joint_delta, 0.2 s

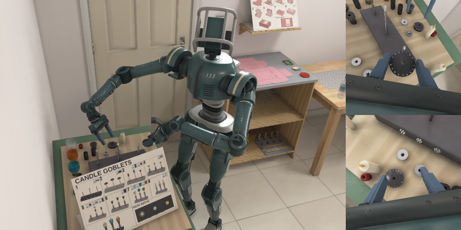R joints 69 46 -81 57 -68 83 -103, 522 -305 931, -16 48 -86, 95 30 -1, 71. L joints 61 29 -76 109 -121 52 11, 452 -59 1015, 28 -66 -70, -92 -40 1, 54. Torso joints 487. Base. Camera 1422 935 2115, -63 -54 -56, -67 75 3

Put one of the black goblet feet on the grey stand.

L500501500500503498497491 B500500500
